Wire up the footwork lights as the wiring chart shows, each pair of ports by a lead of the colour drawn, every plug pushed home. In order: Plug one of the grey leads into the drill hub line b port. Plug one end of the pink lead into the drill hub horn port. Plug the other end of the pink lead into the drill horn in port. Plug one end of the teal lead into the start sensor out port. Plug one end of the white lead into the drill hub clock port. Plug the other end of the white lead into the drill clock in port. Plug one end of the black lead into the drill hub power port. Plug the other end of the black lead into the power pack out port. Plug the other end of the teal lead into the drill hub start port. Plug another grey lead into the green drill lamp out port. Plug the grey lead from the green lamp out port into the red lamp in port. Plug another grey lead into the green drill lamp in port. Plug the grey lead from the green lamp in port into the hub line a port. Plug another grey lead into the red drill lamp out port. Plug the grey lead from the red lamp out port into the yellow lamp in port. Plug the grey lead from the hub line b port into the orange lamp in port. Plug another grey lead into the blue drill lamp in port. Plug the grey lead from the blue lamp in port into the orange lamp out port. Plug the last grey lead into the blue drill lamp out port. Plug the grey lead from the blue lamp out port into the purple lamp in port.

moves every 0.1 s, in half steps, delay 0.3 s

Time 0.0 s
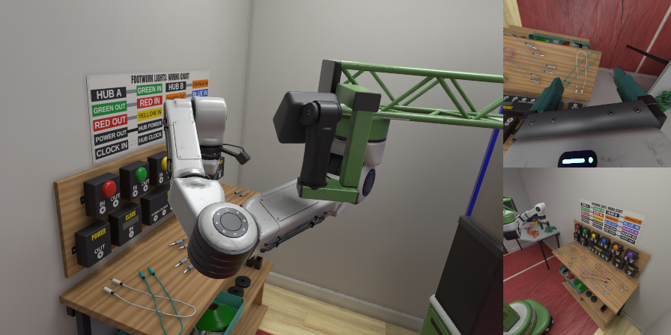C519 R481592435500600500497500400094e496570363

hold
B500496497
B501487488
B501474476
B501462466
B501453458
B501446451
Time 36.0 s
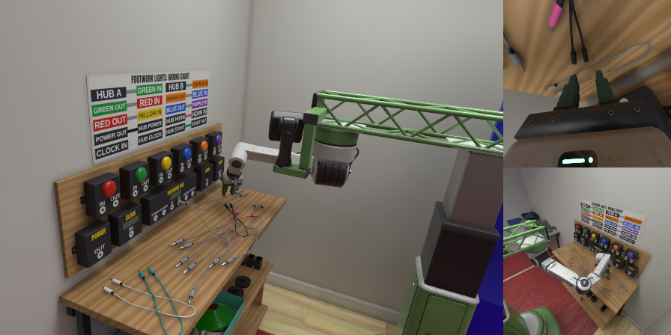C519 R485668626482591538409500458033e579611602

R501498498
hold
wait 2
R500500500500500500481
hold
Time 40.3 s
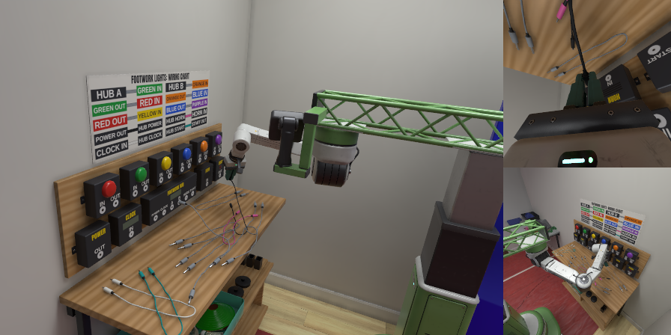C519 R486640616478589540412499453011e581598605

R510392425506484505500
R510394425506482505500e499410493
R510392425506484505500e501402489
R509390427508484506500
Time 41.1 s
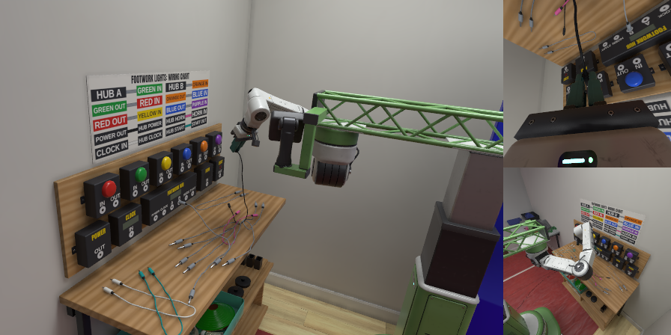C519 R491596585462582543425500434011e581567603

R495374497517478524500
R493390501516480523500
R495406502513482520500
R496418500512484517500
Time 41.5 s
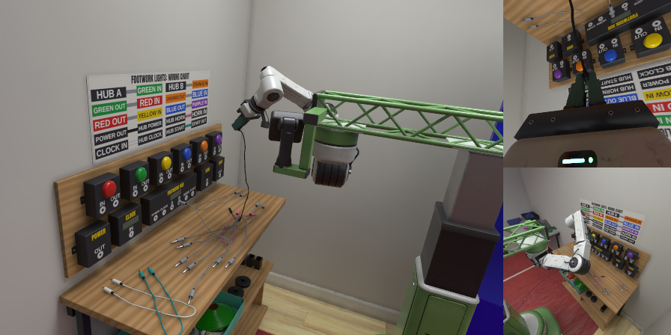C519 R491569579445571544437500422011e584556600

R496424498510486516500
R496426498509486518500
R496426500509486518500
R496424500509486518500e497502501
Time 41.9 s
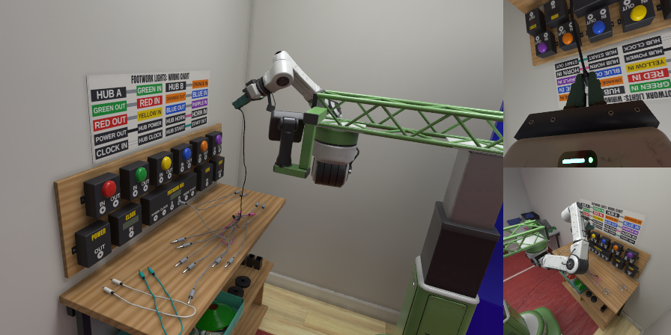C519 R490549579431558542448500415011e588554599

R496418498509486518500e490502502
R497412496508484520500
R497404496507482521500
R495402496508482524500
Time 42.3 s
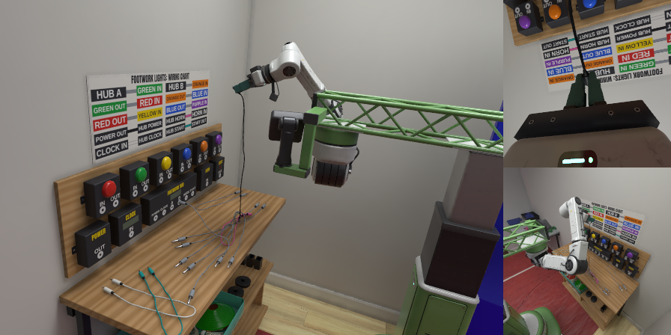C519 R489533578420546538457500410011e588554599

R496422498507486519500
R498446499505490513500
R500472500
R501490498
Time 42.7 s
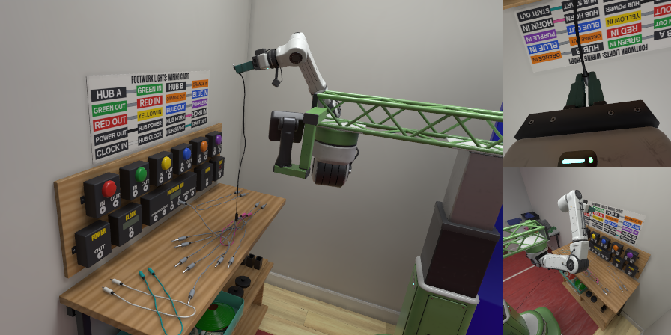C519 R489516578411534531467500406011e586553599

hold
hold
hold
hold
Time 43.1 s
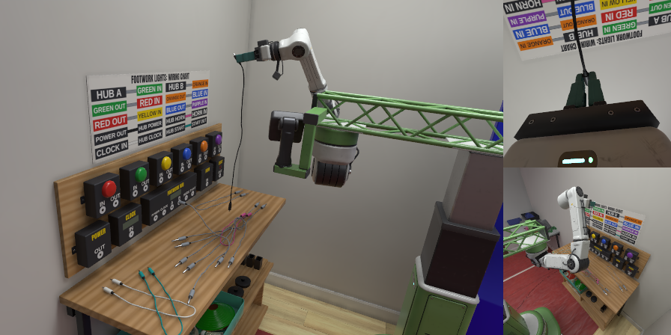C519 R488506578407526526473500404011e585552599

hold
hold
hold
hold
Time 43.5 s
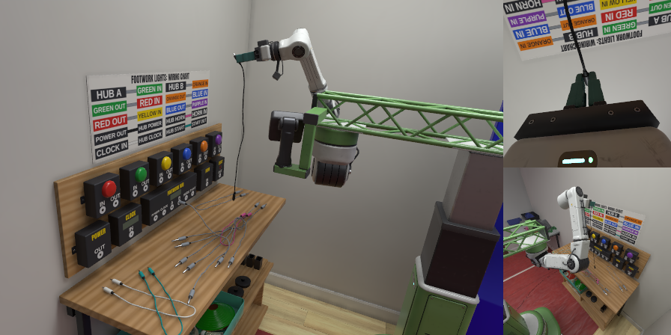C519 R488506577407526526473500404011e585552599

hold
hold
hold
hold
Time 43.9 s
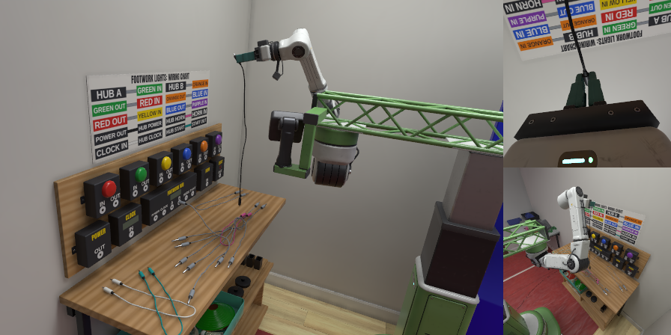C519 R488507577407526526473500404011e585552599

hold
hold
hold
hold
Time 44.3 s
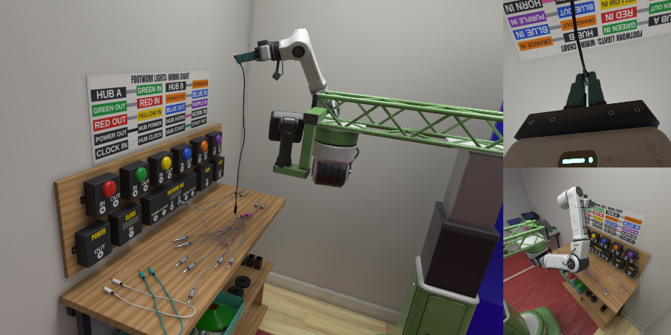C519 R488507577407526526473500404011e585552599

hold
hold
hold
hold
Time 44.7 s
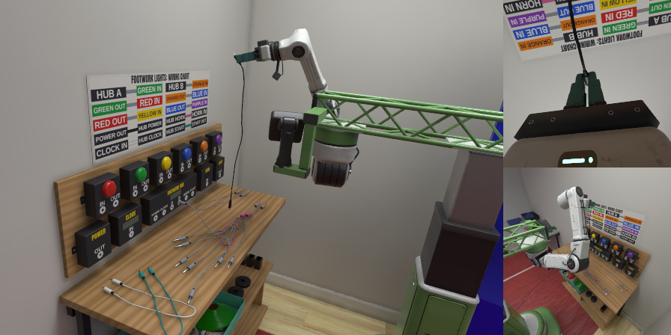C519 R488507577407526526473500404011e585552599

hold
hold
hold
hold
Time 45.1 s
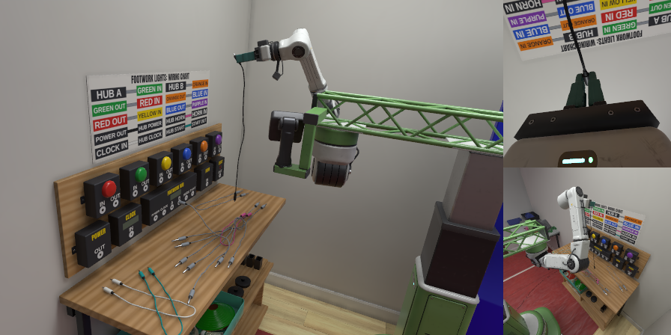C519 R488507577407526526473500404011e585552599

hold
hold
hold
hold
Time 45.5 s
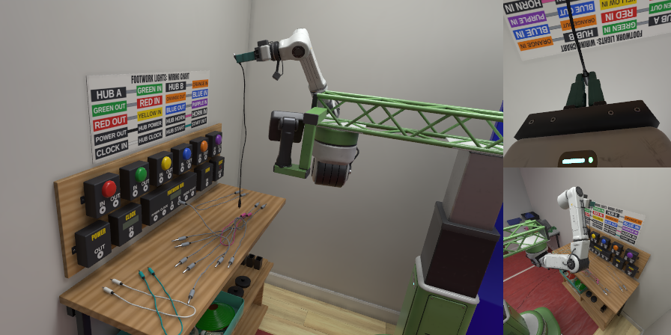C519 R488507577407526526473500404011e585552599

hold
hold
hold
hold
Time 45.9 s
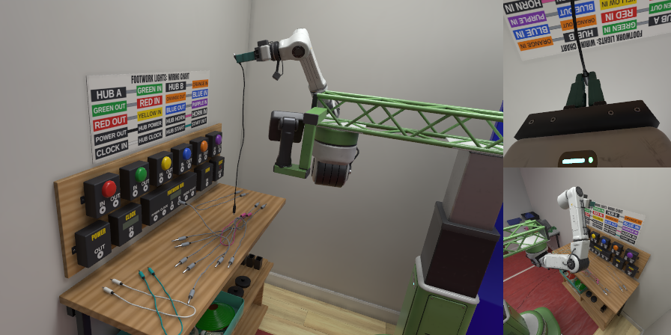C519 R488507577407526526473500404011e585552599

hold
hold
hold
hold
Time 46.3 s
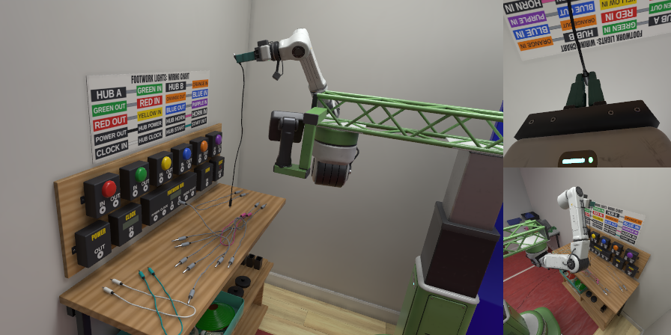C519 R488507577407526526473500404011e585552599

hold
hold
hold
hold
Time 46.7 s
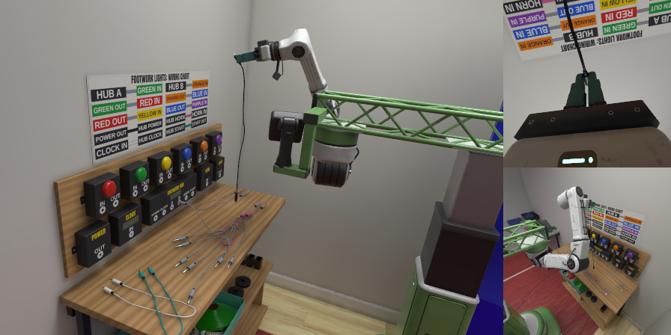C519 R488507577407526526473500404011e585552599

hold
hold
hold
hold
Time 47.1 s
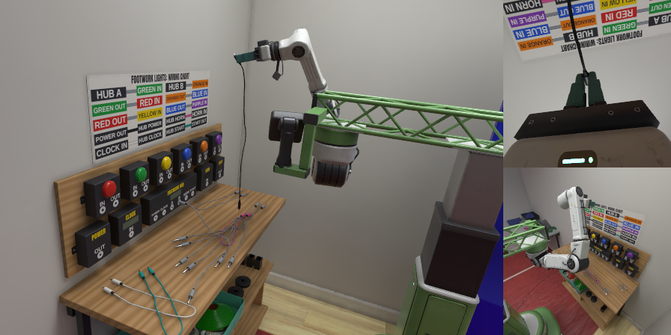C519 R488507577407526526473500404011e585552599

hold
hold
hold
hold
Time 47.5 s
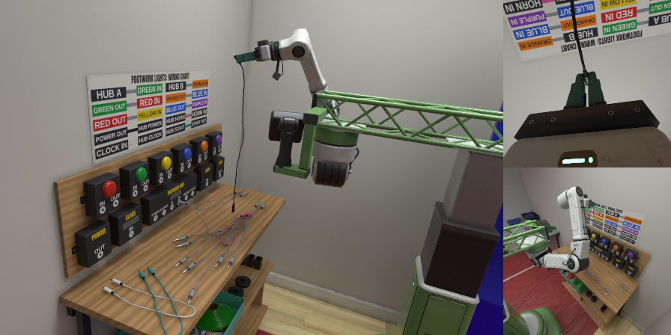C519 R488507577407526526473500404011e585552599

hold
hold
hold
hold
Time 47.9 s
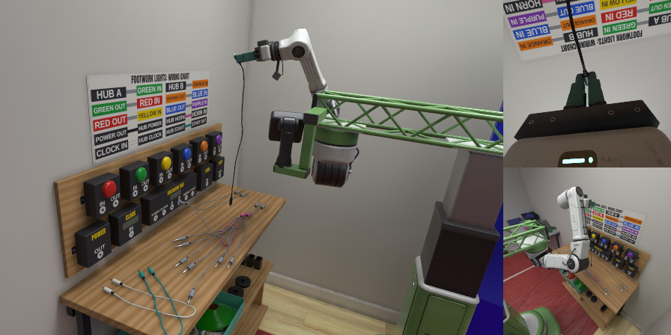C519 R488507577407526526473500404011e585552599

hold
hold
hold
hold
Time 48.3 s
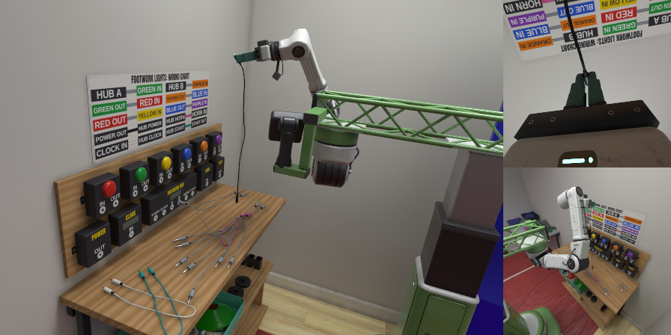C519 R488507577407526526473500404011e585552599

hold
hold
hold
hold
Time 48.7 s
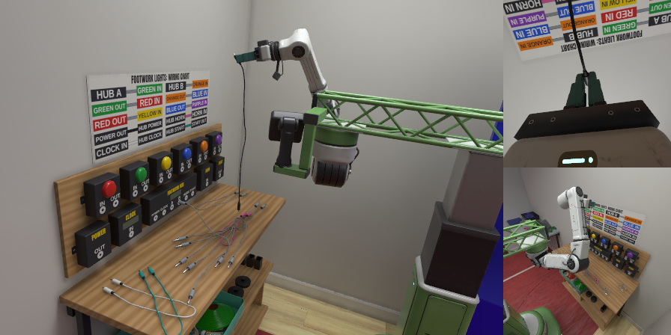C519 R488507577407526526473500404011e585552599

hold
hold
hold
hold
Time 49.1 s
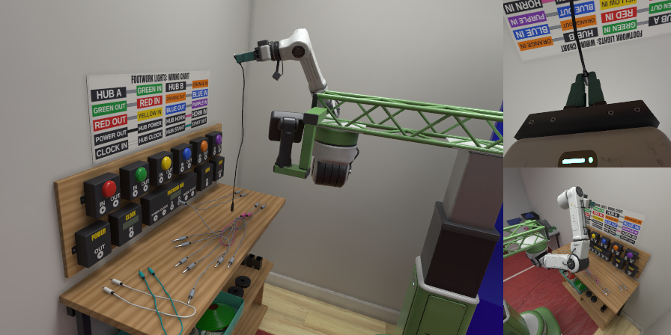C519 R488507577407526526473500404011e585552599

hold
hold
hold
hold
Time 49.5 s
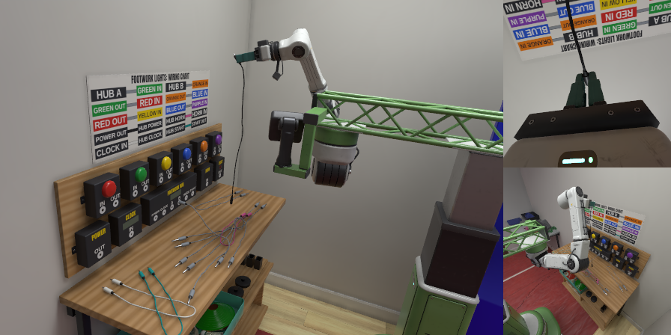C519 R488507577407526526473500404011e585552599

hold
hold
hold
hold
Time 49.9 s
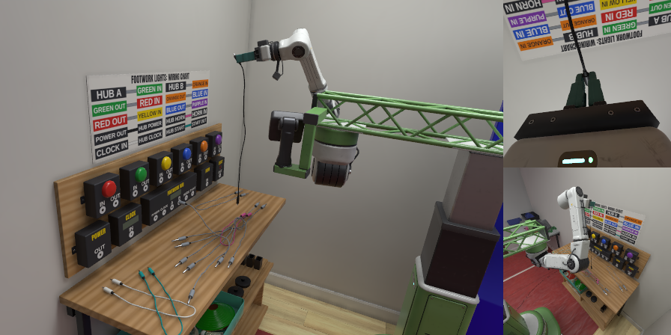C519 R488507577407526526473500404011e585552599

hold
hold
hold
hold
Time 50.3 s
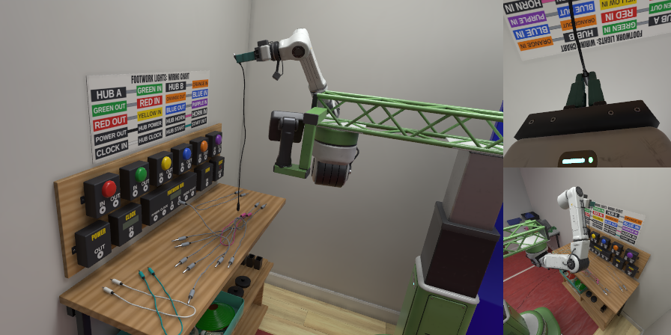C519 R488507577407526526473500404011e585552599

hold
hold
hold
hold
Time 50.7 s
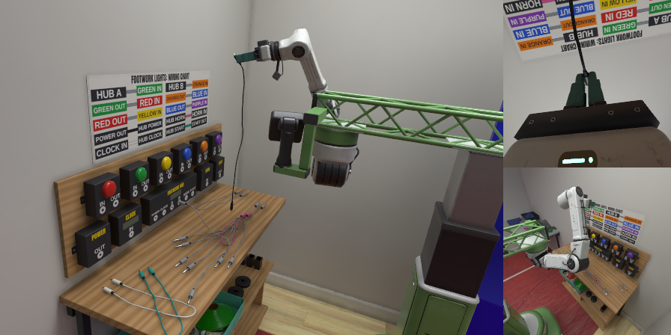C519 R488507577407526526473500404011e585552599

hold
hold
hold
hold
